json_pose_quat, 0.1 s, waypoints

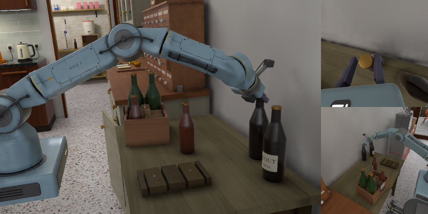R 866 -65 216, 72 31 -62, 40 -92 0, 41. Base. Camera 347 -888 467, 19 94 -27, 98 -21 -6
{"arm": {"position": [0.866, -0.065, 0.216], "rotation": [0.090, -0.881, -0.183, -0.427], "gripper": 0.041}, "base": [0.000, 0.000, 0.000]}

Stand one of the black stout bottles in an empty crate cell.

{"arm": {"position": [0.869, -0.062, 0.214], "rotation": [0.089, -0.880, -0.183, -0.429]}}
